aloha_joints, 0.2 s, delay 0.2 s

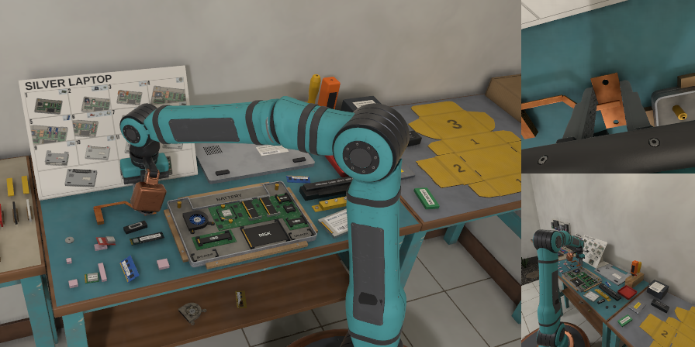R joints -32 8 104 0 67 -140, 616 352 24, 0 -1 -100, -14 -99 1, 29. Camera -431 733 994, 65 -45 -62, -50 -86 11
[-0.567, 0.146, 1.822, -0.005, 1.173, -2.436, 0.26]

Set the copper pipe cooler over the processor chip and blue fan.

[-0.524, 0.036, 1.875, -0.004, 1.228, -2.479, 0.12]
